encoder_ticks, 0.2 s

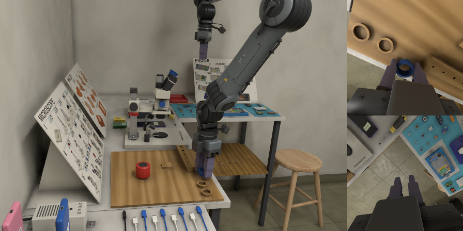R joints 27 61 -60 115 -74 -36 132, 300 -300 335, 0 0 -100, 0 -100 0, 17. L joints -22 22 -27 67 -9 -37 89, 125 283 32, 1 1 -100, 76 -65 0, 36. Torso joints 768. Base. Camera -65 1187 515, 30 -90 -31, -94 -33 5
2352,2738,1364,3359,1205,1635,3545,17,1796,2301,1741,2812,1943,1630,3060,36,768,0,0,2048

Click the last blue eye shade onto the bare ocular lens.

2352,2739,1364,3359,1205,1635,3545,17,1767,2313,1711,2911,2001,1568,3043,26,768,0,0,2048
